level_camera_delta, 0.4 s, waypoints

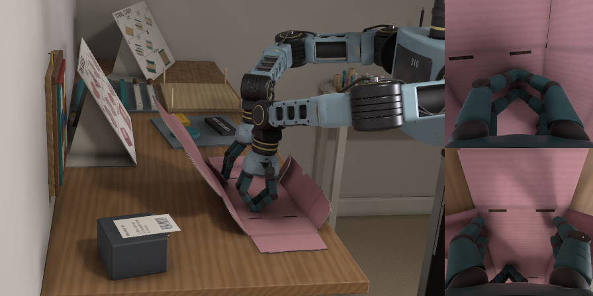R 105 630 1574, -1 100 -7, 98 3 22, 108, tips 18 -62 131, 19 62 131, -19 64 131, -19 -65 131. L 109 646 1414, -11 99 -2, -98 -11 -14, 0, tips 18 4 129, 19 -6 127, -19 -5 127, -19 4 129. Base. Camera 661, 2 34 94, 100 -6 0

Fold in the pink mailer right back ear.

R502504495500500500494t500504501i500493502m500494503r500507503 L501507499500500499500t500479487i500527482m500528481r500469478 B500500500
